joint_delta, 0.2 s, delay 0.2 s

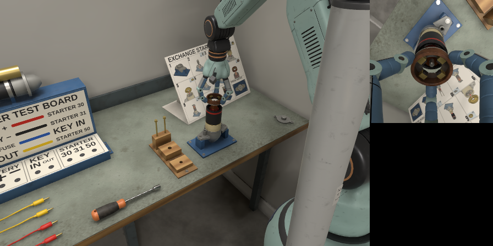R joints 9 27 99 1 48 -23, 498 -81 212, 0 0 -100, 97 22 0, 53, tips 0 -34 146, 31 17 146, -30 17 146. Torso joints 305. Base. Camera -173 501 744, 67 -45 -59, -56 -83 -1

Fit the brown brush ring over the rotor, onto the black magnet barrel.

R498503501497495503486t500513496i483490494m516491494 B500500500
